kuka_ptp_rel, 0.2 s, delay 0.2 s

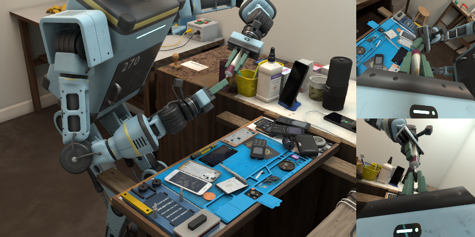R joints 35 22 -33 122 -75 21 -112, 433 5 991, 39 86 32, 60 -51 61, 11. L joints 130 51 -103 116 139 -40 139, 438 59 1029, -9 -83 -55, -98 -4 21, 22. Torso joints 399. Base. Camera 945 -1145 1535, -45 76 -47, 86 51 0

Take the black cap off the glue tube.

R: GRIP(8.2)
L: PTP_REL {A1 -2.45, A2 0.16, A3 3.05, A4 -0.52, A5 -1.13, A6 -1.88, A7 -9.07}
L: GRIP(20.5)
